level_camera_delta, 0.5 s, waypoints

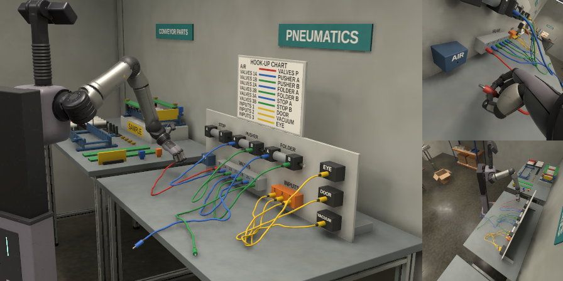R -121 578 2039, 33 91 24, 59 0 -80, 2, tips 14 28 90, 16 48 92, 6 38 52, -8 35 47. Base. Camera 1488, 0 23 97, 100 -1 0

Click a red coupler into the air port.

R539510505497517504498t503523485i505478483m500500500r500499501 B500500500
